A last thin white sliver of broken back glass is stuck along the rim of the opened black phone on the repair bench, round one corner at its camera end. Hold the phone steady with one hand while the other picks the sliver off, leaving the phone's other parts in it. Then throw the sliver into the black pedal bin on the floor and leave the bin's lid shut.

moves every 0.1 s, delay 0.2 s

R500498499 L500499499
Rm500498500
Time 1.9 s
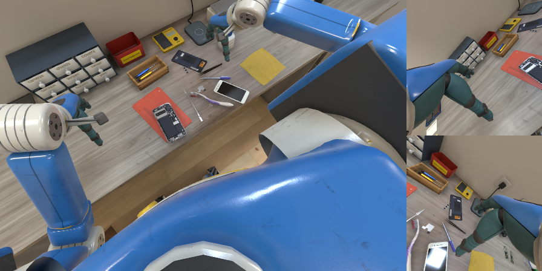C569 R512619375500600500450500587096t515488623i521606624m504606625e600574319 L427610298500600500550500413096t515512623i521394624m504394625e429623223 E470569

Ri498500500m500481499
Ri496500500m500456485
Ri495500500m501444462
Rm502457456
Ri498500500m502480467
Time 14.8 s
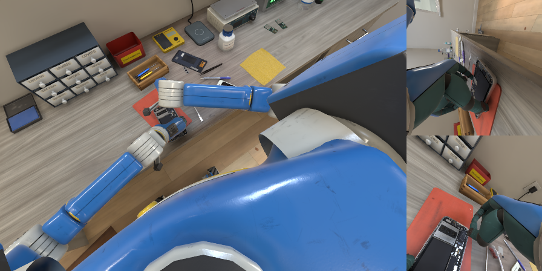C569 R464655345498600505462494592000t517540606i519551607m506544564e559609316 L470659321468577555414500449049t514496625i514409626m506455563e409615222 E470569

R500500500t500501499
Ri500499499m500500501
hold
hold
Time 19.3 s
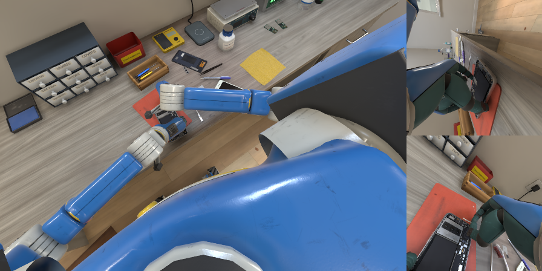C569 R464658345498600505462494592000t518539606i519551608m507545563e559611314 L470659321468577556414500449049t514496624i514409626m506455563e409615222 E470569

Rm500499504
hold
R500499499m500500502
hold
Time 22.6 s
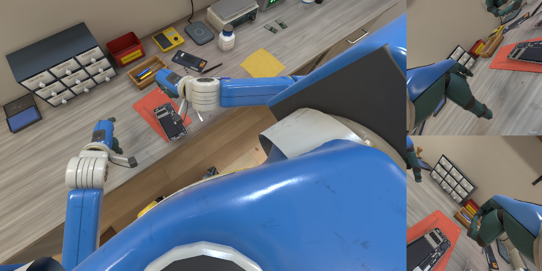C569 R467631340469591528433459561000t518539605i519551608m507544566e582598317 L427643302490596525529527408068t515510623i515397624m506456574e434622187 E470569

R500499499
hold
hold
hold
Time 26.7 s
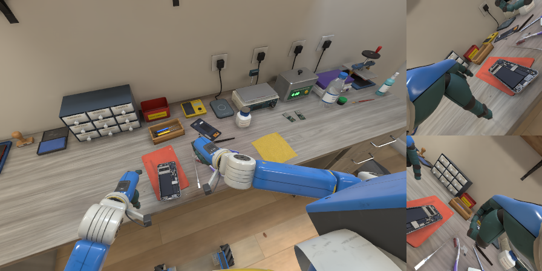C550 R496637340477591535449458576000t518539605i519551608m507544566e599603289 L446649313497597526509526404068t515510623i515397624m506456574e424628200 E485550

B471435510
B471436509
B472438509
B474442509
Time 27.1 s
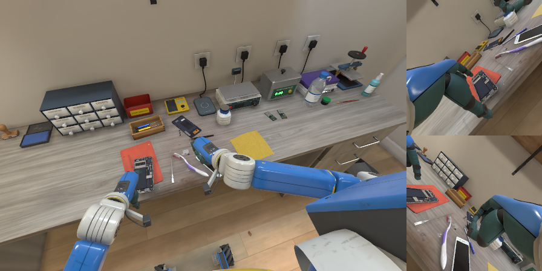C550 R495637340477591535449458576000t518539605i519551608m507544566e598603289 L446649313497597526509526404068t515510623i515397624m506456574e422628200 E485550

B476446508
B478450507
B480456507
B484464506
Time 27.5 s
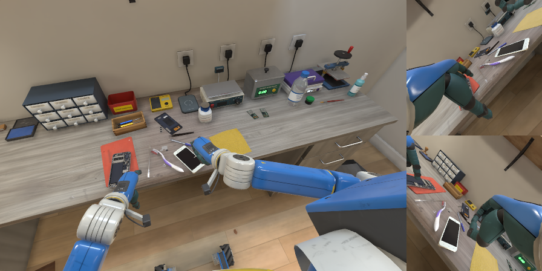C550 R495637340477591535450458576000t518539605i519551608m507544566e598603289 L445649313497597526509526404068t515510623i515397624m506456574e422628200 E485550

B487471504
B491479503
B495488502
B498495501
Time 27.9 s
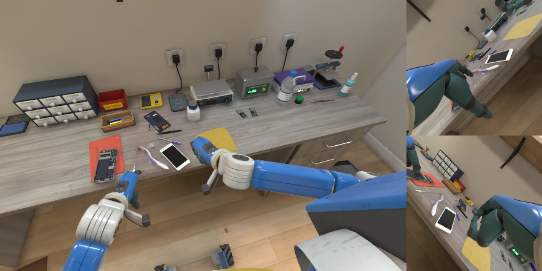C550 R494637340476591535450458575000t518539605i519551608m507544566e598603289 L444648313497597526509526404068t515510623i515397624m506456574e423628199 E485550

B500497500
B500494499
B500488499
B499483500
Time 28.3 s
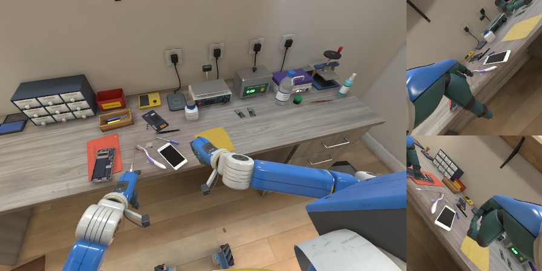C550 R494637340477591535449458575000t518539605i519551608m507544566e600603289 L445649313497597526509526404068t515510623i515397624m506456574e425628199 E485550

B499478500
L504498500 B499475500
B499471499
B498467499
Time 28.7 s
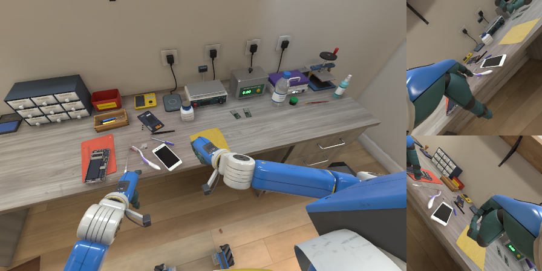C550 R495637340477591535449458576000t518539605i519551608m507544566e601603289 L446649313498597526509526404068t515510623i515397624m506456574e426628199 E485550

B498463499
B498460499
B498456499
B498453499
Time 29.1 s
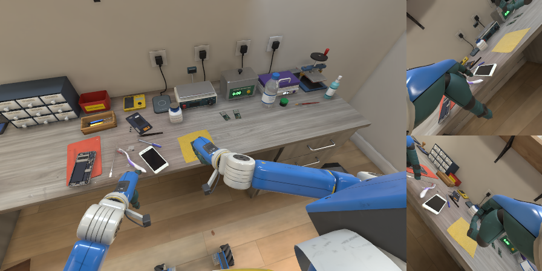C550 R495637340477591535449458576000t518539605i519551608m507544566e602603289 L446649313498597526509526404068t515510623i515397624m506456574e427628200 E485550

B497449499
B497445499
B497442499
B497440498
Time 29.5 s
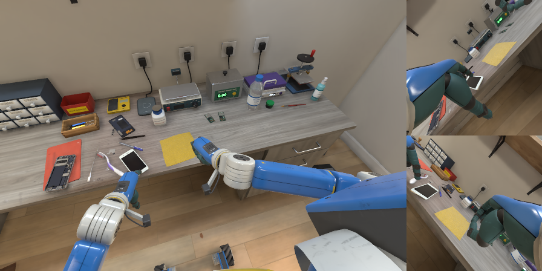C550 R495637340477591535449458576000t518539605i519551608m507544566e600603289 L446649313498597526509526404068t515510623i515397624m506456574e424628199 E485550

B497437498
B497435498
B497432499
B496430498
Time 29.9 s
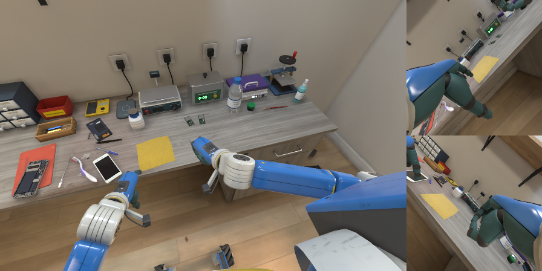C550 R495637340477591535449458576000t518539605i519551608m507544566e599603289 L446649313497597526509526404068t515510623i515397624m506456574e423628199 E485550

B496429498
B497427498
B497426499
B496424498
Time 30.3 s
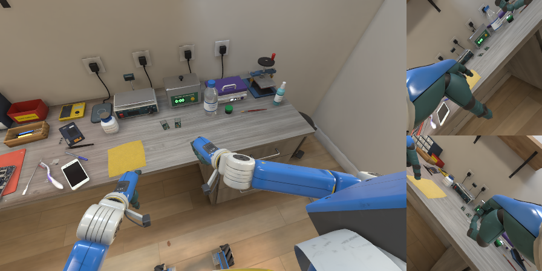C550 R495637340477591535449458576000t518539605i519551608m507544566e598603288 L445649313497597526509526404068t515510623i515397624m506456574e423628198 E485550

B496424498
B496423498
B496422498
B496423498
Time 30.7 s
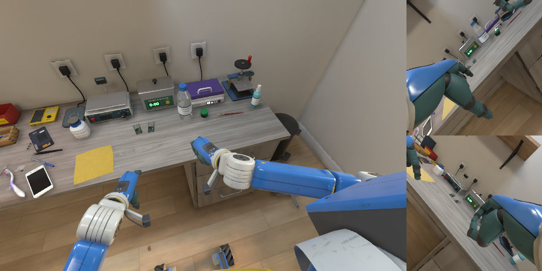C550 R495637340477591535449458576000t518539605i519551608m507544566e597603288 L445649313497597526509526404068t515510623i515397624m506456574e422628198 E485550

B497422498
B497423498
B496425498
B496425499
